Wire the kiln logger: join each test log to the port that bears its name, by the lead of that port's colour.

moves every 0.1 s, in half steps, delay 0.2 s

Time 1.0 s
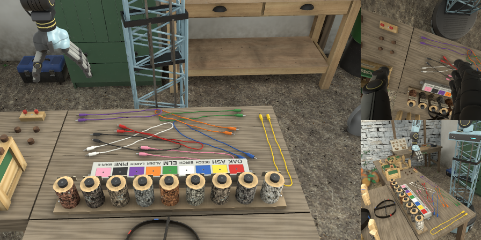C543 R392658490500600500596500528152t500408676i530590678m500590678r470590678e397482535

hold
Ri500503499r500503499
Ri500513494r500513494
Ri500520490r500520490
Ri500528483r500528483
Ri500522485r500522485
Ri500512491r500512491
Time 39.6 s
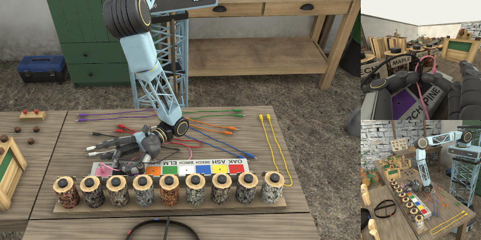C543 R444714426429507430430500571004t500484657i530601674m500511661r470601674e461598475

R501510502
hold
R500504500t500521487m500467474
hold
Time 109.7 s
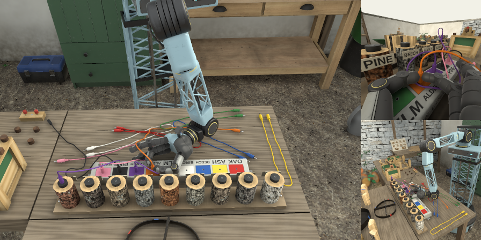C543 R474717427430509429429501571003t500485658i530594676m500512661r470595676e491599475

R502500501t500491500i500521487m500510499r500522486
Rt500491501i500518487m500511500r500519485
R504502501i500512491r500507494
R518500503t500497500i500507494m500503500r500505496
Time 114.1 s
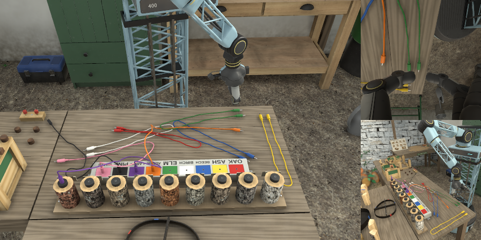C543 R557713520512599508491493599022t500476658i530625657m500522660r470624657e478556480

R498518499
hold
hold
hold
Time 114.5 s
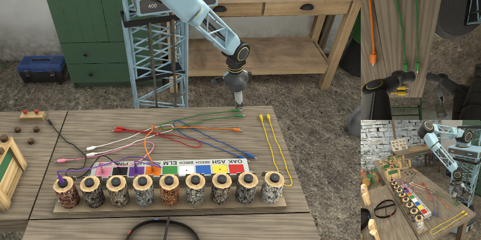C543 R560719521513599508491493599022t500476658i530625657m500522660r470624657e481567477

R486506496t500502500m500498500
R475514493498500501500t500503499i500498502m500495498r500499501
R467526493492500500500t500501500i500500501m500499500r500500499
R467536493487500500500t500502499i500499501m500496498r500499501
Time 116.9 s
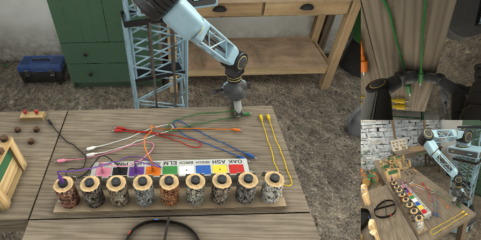C543 R561732520514599501491500600011t500482657i530624657m500516659r470625657e483581475

Rt500510494i500497503m500483490r500495505
Rt500517489i500493506m500472481r500493506
Rt500519488i500493506m500470479r500492506
Ri500492506r500491507
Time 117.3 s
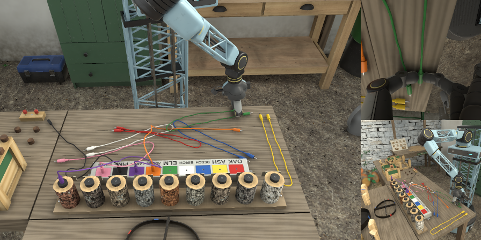C543 R561732520514599501491500600006t500483657i530624657m500513659r470624658e483581475

Rt500519489i500492506r500494504
Ri500492506r500497502
Ri500492505m500470479r500499500
Ri500492505r500502499
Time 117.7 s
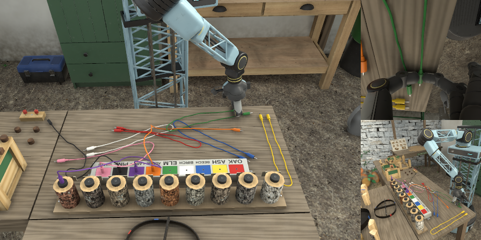C543 R561732520514599501491500600004t500485656i530614666m500512658r470608670e483581475

Ri500492505
Rt500519488i500492505
R500496500i500492504
R500480500
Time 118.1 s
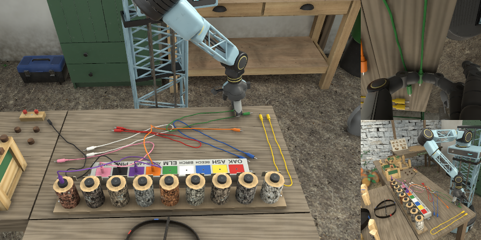C543 R561732520514599501491500600004t500485656i530604672m500512659r470606672e483581475

R494458493498498501500
R478432475493496506500t500520488i500497501m500469478r500501499
R460420449487492514500
R445432426476486526500
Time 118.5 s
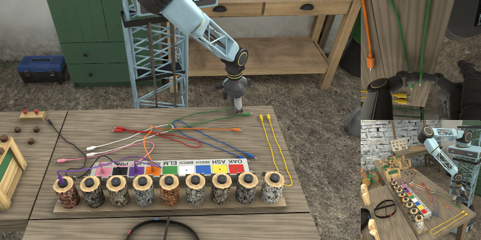C543 R560726518513599500490501600004t500485657i530597675m500512659r470607671e483576475

R434452411467482537500e555412530
R428468404463478544500
R428476402463478550500
R428480402464478554500
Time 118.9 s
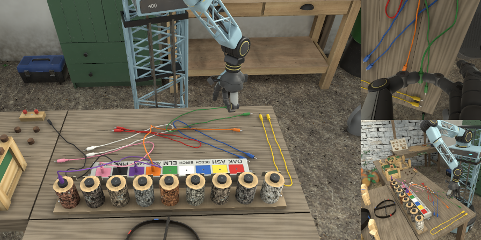C543 R547713502494598482478516596004t500485657i530595676m500512660r470604673e488554481

R428482402464480556500
R425482401465480558500
R427484400467482559500
R428484402470486563500
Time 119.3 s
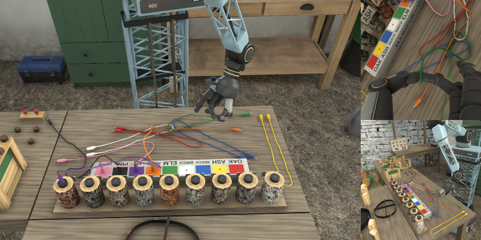C543 R531709480465582455454526585004t500485657i530595676m500513660r470603673e505549486

R426486403473488564500
R425488401473490564500e568582503
R423490400474492562500t500517489m500472481e554594499
R420496396477496557500t500515491i500502499m500474484r500506496
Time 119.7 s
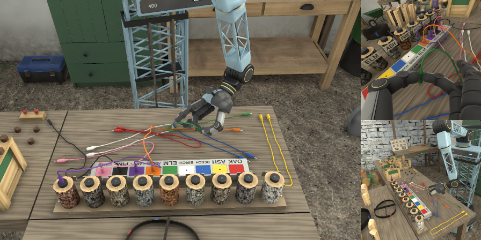C543 R514705459441550437435517574004t500485657i530595676m500513660r470603673e522557489

R420504396482498547500t500513492i500504498m500477486r500507495
R425520405488498531500t500511494i500506497m500480489r500508495
R436532423494498516500t500509495i500508496m500484491r500509494
R455536453t500507496i500508496m500487493r500509494
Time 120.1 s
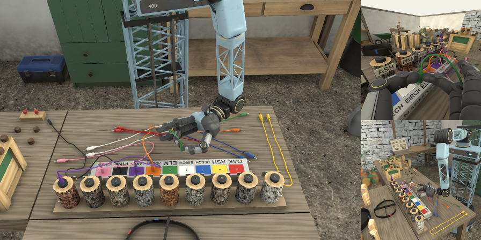C543 R497704436430517430430501571004t500485658i530597675m500512660r470605672e529576487

R474530476t500505497i500508495m500491495r500507494
R491518492t500503498i500509495m500494497r500506495
Ri500509495r500506495
R500500500i500507495
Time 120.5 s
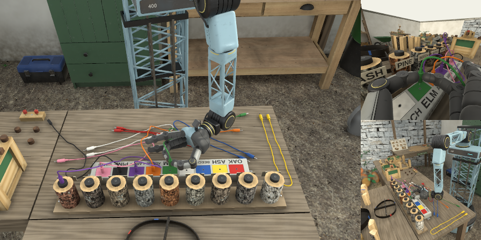C543 R489711427430512430429499571005t500484658i530607670m500513661r470613667e526587485

Ri500504497r500507494
hold
R500502500
R500506500i500502499r500506495
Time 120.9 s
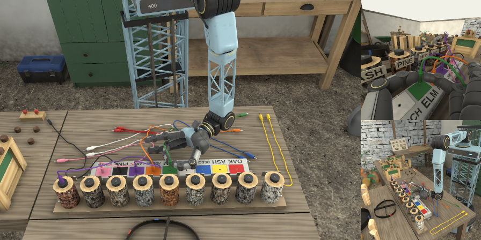C543 R489711427430513430429500570005t500484658i530615665m500513661r470614666e526587485

R500510500
R500512500
R500512500i500502498
R498510499
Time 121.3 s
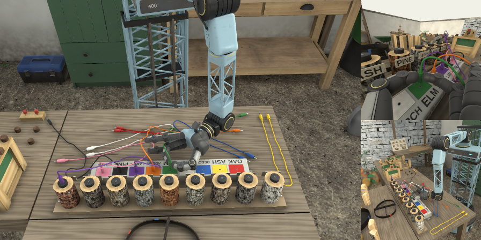C543 R489713427430513430429500570005t500484658i530618663m500513661r470616665e526588485

R495510497
R498508499496500501500
R503508503495500504500
R505510503493500506500
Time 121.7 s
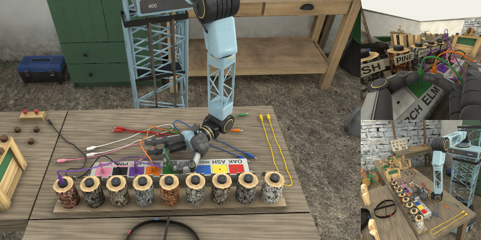C543 R489715427430512430429500571005t500484658i530616664m500513661r470616664e526591484

R502510501495500506500m500493497
R501512502497500503500t500505498m500492496
R500512500i500504497r500503497
R500514500i500503497m500491495
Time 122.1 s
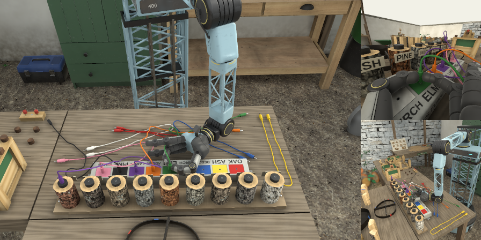C543 R489716427430507429429500571005t500484658i530616665m500513661r470616664e528596485

R500516500t500506497m500490495
R499498498499500502500
Rt500507496i500503498m500488493r500504497
hold
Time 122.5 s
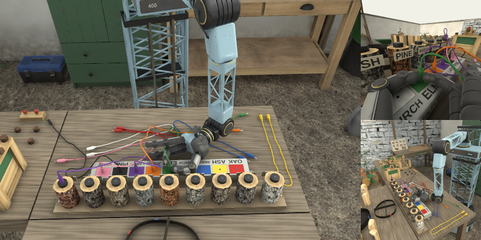C543 R489718428430509429429502570005t500485658i530615665m500513661r470614666e527596485

hold
Rt500508495i500502498m500486492r500502498
hold
R500502500t500509495m500485491
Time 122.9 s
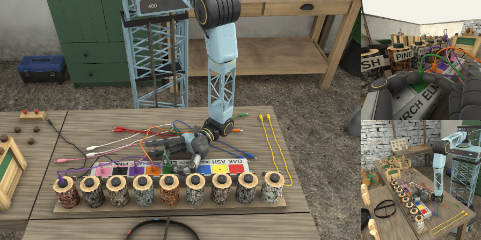C543 R489717428430509429429501570005t500485658i530617664m500513661r470617664e527596485

R500506500497500505500i500502498m500484491r500502499
R500508500t500510494m500483490
hold
Rt500511494i500504497m500482489r500501499
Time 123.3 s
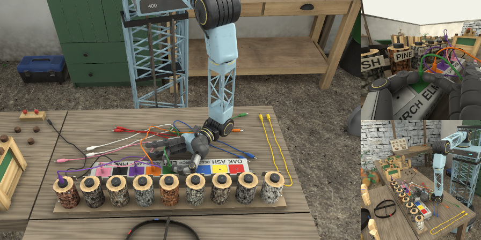C543 R489717428430508429429501570005t500485658i530613667m500513661r470614666e527596485

Rt500511493m500481488r500499501
R499508498t500512493i500504497m500480488r500497502
R499506498
R500500500499500502500t500513492i500502498m500479487r500499501
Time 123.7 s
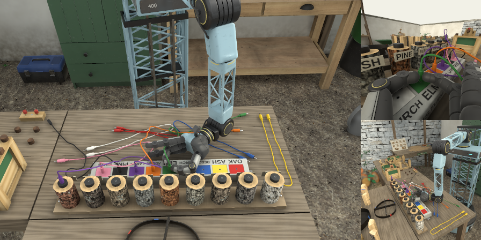C543 R489717428430508429429501570005t500485658i530612667m500513661r470616665e527596485

R500496500498500501500t500512492i500504497r500499500
Rt500508495i500505496m500485491r500502498
Rt500499498i500512490m500497496r500508494
Rt500494500i500510492m500505499r500512491
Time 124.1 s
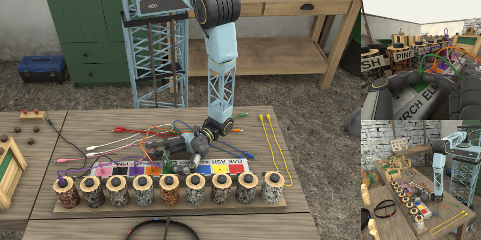C543 R489717428431509429429502570005t500485658i530612668m500513661r470613667e527595485

Rt500494500i500509492m500506499
Rt500494500i500508492m500507500
R500502500500502500500t500497500i500505496m500503500r500502498
Rt500499500i500503497
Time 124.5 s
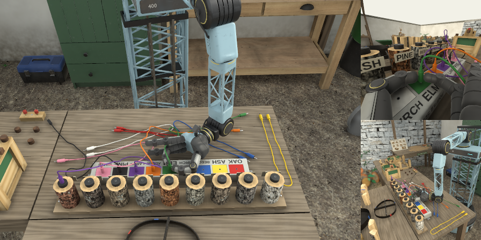C543 R489717427430508429429502570011t500481658i530620662m500516660r470623658e527596485

R500498500i500505496
R498494499
R498490499i500502498
R498490499m500499500
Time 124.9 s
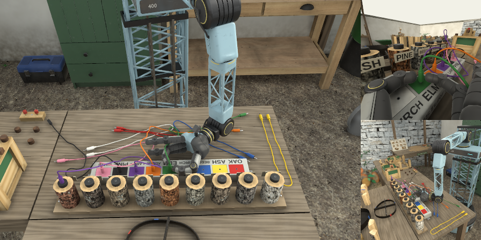C543 R490716427430508429429502570017t500479658i530623658m500519660r470623659e527596485

R499490498502500499500
R497490497506500498500
R497488497506500498500t500502500r500502498
R496490495503500497500t500505500m500496501
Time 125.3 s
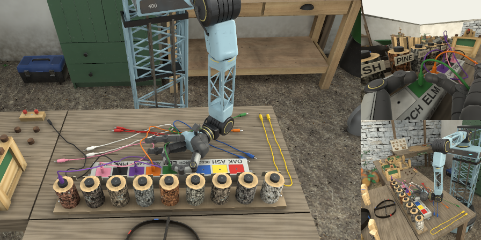C543 R489714427430509429429501570017t500479658i530624657m500519660r470623659e527593485

R497496497
R497498497t500504500m500495500
Rt500504500m500495500
Rt500504500m500500499
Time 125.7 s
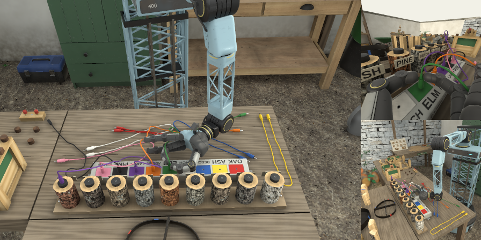C543 R489713426430512429429501570011t500482658i530624657m500516660r470622659e525590484

R500502500t500499499m500499499
R500506500t500507495i500497503m500486492r500501499
R501510502t500514490i500493506m500474484r500497502
R501512502t500519487i500493506m500468477r500493505
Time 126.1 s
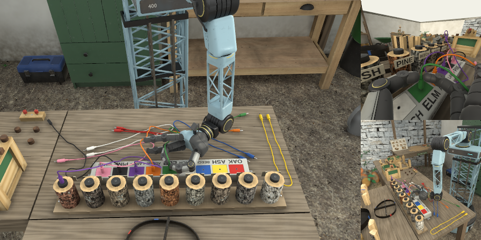C543 R488713426430512429429501570007t500485658i530624657m500515660r470622659e525590484

R500516500i500492506m500470478r500492506
R500520500t500519488i500492506r500495504
R500520500i500492506m500471480r500498501
R502524499i500492505
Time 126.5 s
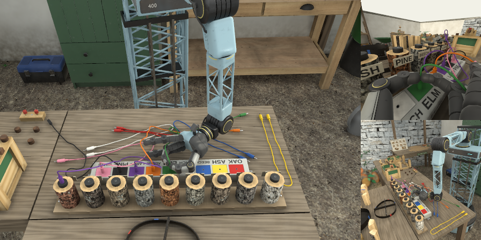C543 R488714426430511430429501571000t500487655i530616664m500510658r470610669e525591484

R502528499i500492505r500499500
R499502498i500492505r500495503
Ri500492505m500470479r500493504
R499504498t500518489i500493504r500493504
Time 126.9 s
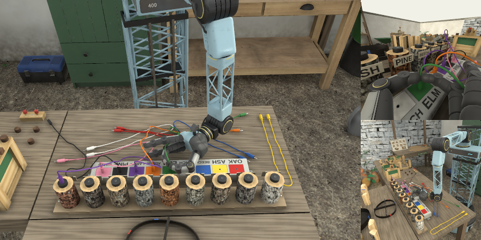C543 R488714426430512429429501570000t500488656i530606670m500510658r470608670e525592484

hold
Rm500470478r500496502
hold
R500504500t500518488i500498501r500497501
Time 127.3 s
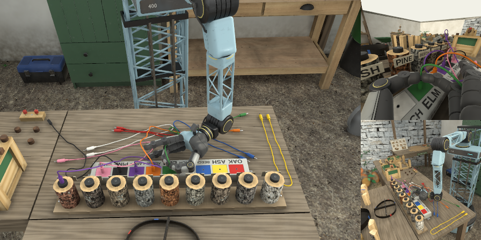C543 R488714426430512429429501570000t500488656i530599675m500510659r470601674e525591484

R500502500
R500500500r500497501
hold
Rt500517489i500499500m500472480r500497501
Rt500514492i500497501m500476485r500494502
Rt500510494i500495502m500481489r500492503
Rt500509495m500483490r500494502
Rt500504497i500507497m500490494r500504498
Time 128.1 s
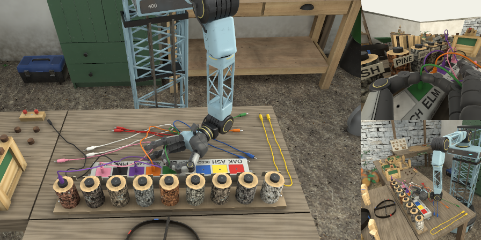C543 R488714426430512430429501570000t500488656i530596676m500510659r470594676e525591484

R502498499t500495500i500521488m500503498r500514493
Rt500489502i500522487m500511501r500528483
Rt500489502i500518488m500512501r500522487
Rt500492501i500515488m500511502r500515490
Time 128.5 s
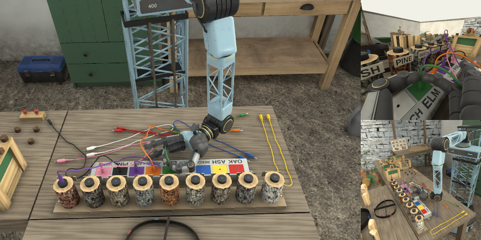C543 R488714426430512430429501571003t500485657i530606671m500512659r470601673e525591484

Ri500510492m500504501r500509493
Rt500499500
Rm500499500
hold
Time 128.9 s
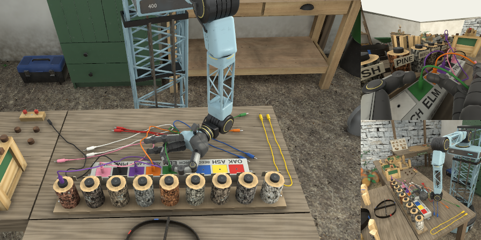C543 R489714426430512429429501570023t500476658i530624658m500523660r470623659e525590484

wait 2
R504500501
R520496503
R543492506
R579484508501500498500
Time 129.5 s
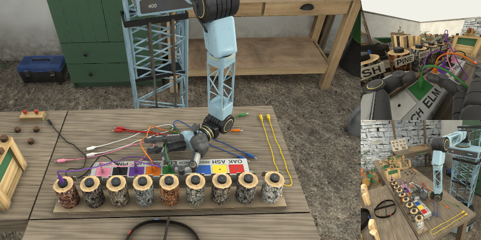C543 R489714426430512429429501570022t500476658i530625657m500522660r470624657e525590484

R608480514504500491500
R619476528509502472500
R616478541515504452500
R601478552521508438500
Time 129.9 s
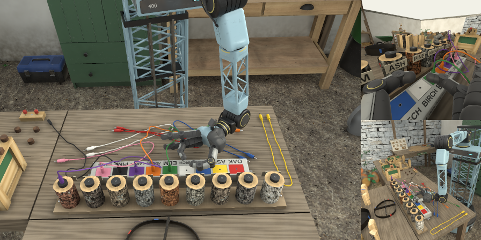C543 R508710429431517430429503570022t500476658i530625657m500522660r470624657e531587487

R587482564525512430500
R576486574527516428500
R567492580531520428500
R558496585534524430500
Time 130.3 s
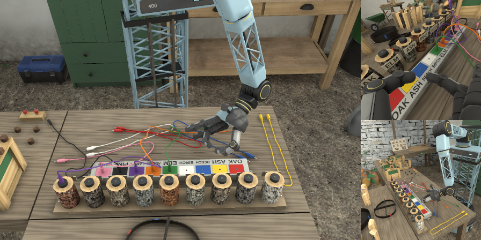C543 R527707439441551438438520576022t500476658i530625657m500522660r470625657e524565487

R553498591537528433500
R548500594540530436500
R548504594542530438500e361494480
R548510594545532441500
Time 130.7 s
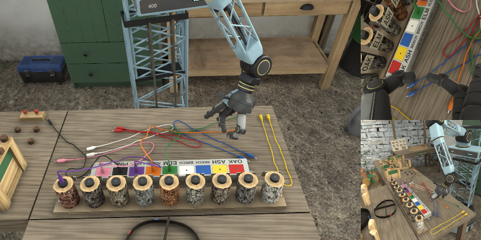C543 R543707461471589466469525592022t500476658i530625657m500522660r470625657e503549485

R546518593547530447500
R543536583538524460500
R537552570528516473500
R523552543514508485500
